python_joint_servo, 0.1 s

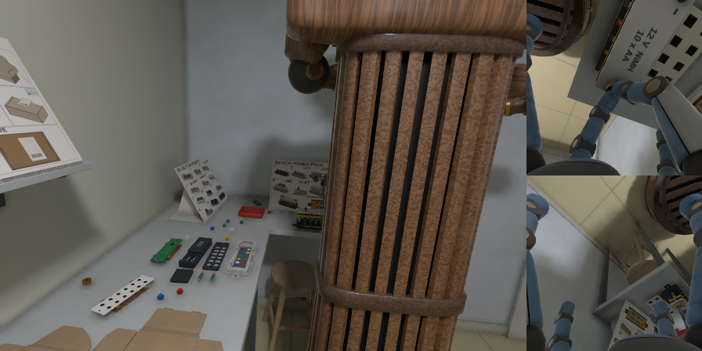R joints 81 88 -106 140 76 -81 -30, 428 -350 287, 0 0 -100, 0 100 0, 195, tips 0 -110 179, 109 0 179, 0 109 179, -109 0 179. L joints -76 88 129 119 -66 -58 -161, 464 53 110, 0 1 -100, 36 93 0, 0, tips 0 10 176, 115 0 177, 0 -6 174, -115 0 177. Torso joints 493. Base. Camera -856 294 553, 97 7 -23, 9 -100 4
right.servo_j([1.420, 1.540, -1.855, 2.440, 1.329, -1.416, -0.526])
right.gripper.move(0.195)
right.move_thumb(0.000, -0.110, 0.179)
right.move_index(0.109, 0.000, 0.179)
right.move_middle(0.000, 0.109, 0.179)
right.move_ring(-0.109, 0.000, 0.179)
left.servo_j([-1.333, 1.529, 2.252, 2.079, -1.157, -1.011, -2.817])
left.gripper.move(0.000)
left.move_thumb(0.000, 0.010, 0.176)
left.move_index(0.115, 0.000, 0.177)
left.move_middle(0.000, -0.006, 0.174)
left.move_ring(-0.115, 0.000, 0.177)
torso.move(0.493)
base.move(0.000, 0.000, 0.000)

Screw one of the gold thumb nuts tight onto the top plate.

right.servo_j([1.419, 1.540, -1.854, 2.439, 1.331, -1.416, -0.527])
left.servo_j([-1.334, 1.523, 2.256, 2.073, -1.144, -1.011, -2.828])
left.gripper.move(0.001)
left.move_thumb(0.000, 0.006, 0.174)
left.move_index(0.116, 0.000, 0.176)
left.move_middle(0.000, -0.002, 0.172)
left.move_ring(-0.116, 0.000, 0.177)
